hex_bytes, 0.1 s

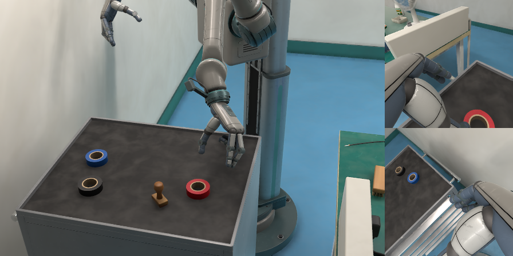R -238 626 1550, 62 57 -54, -78 52 -35, 93, tips 15 -10 122, 21 103 119, 4 105 123, -13 105 119, -28 101 98. L 39 765 1042, -34 85 -40, -75 1 66, 78, tips 15 -2 122, 24 -94 122, 7 -95 123, -9 -32 78, -18 -32 70. Camera 873, -2 55 84, 100 3 0

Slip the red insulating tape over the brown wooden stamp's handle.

8018008018008008000008008008008008008008008008008008008008008008008358618A883D78377B2A1800800800800800800800800800800800800800800800
